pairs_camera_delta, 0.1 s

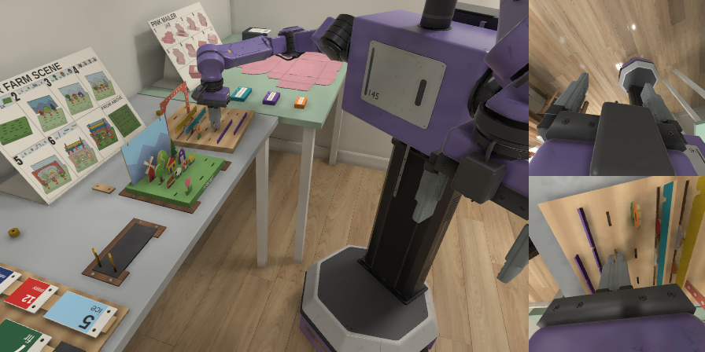R -160 -172 1164, -1 80 60, -97 -14 18, 2. L 224 68 396, 0 81 59, -55 -50 67, 94. Base. Camera 595, 0 -81 -59

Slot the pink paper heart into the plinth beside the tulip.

R: position x=+0 y=-1 z=-1 grip=-2 | L: position x=+0 y=+0 z=+0 | base forward=+0 left=+0 turn_left=+0.0
